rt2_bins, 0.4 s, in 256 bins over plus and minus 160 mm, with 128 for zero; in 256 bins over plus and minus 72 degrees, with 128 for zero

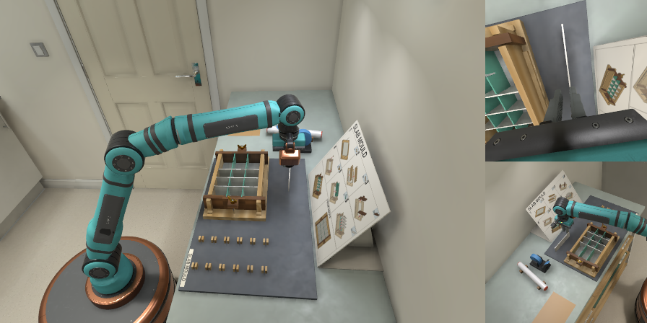R 872 -36 121, 0 0 -100, 97 -26 0, 15. Camera 593 -861 845, 10 77 -63, 98 -19 -7

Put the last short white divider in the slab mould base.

0 132 127 108 128 128 122 220
